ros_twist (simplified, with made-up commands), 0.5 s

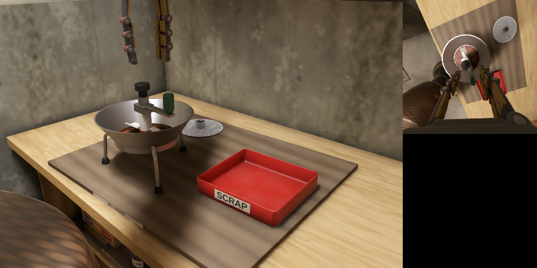R 573 68 273, -1 0 -100, 79 -62 0, 50. Camera -39 -300 405, 84 35 -40, 38 -93 -2

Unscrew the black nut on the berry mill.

twist: {linear: {x: -0.008, y: 0.024, z: -0.060}, angular: {x: 0.01, y: -0.01, z: 0.00}}
gripper: {position: 0.050}
